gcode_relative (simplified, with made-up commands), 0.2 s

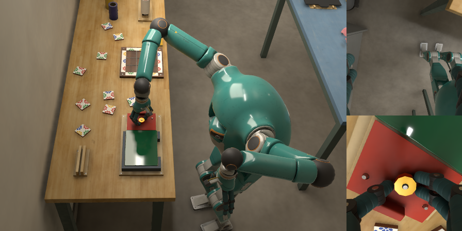R 446 -184 55, 0 0 -100, 95 32 0, 28, tips 0 -23 145, 12 21 146, -12 22 146. L 298 378 241, 0 0 -100, 0 -100 0, 126, tips 0 75 145, 12 -74 147, -12 -74 147. Base. Camera 768 955 1518, -25 -59 -77, -95 31 7

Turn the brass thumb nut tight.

T1 G91 G1 X0.3 Y-0.2 Z0.0 A0.2 B-0.1 C23.8 S27.9
